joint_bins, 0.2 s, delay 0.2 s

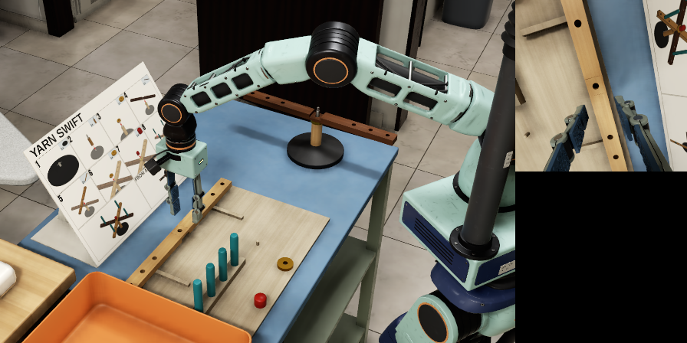R joints -59 62 -14 63 15 57 100, 422 503 72, 0 0 -100, 82 57 -1, 46. Torso joints 404. Base. Camera -788 954 1191, 70 -36 -62, -46 -89 1

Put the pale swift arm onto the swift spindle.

129 134 129 128 129 123 128 85 128 128 128 128
